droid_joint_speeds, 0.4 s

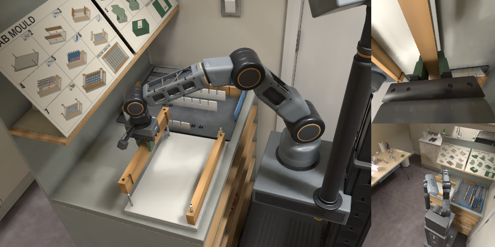R joints -28 32 73 0 74 -65, 530 248 142, 0 0 -100, 100 5 0, 24. Torso joints 439. Base. Camera 18 934 968, 34 -66 -67, -92 -37 -10

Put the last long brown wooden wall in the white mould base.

[-0.01, 0.01, 0.03, 0.00, -0.05, 0.01, 1.00, 0.000, 0.000, 0.000, 0.000]
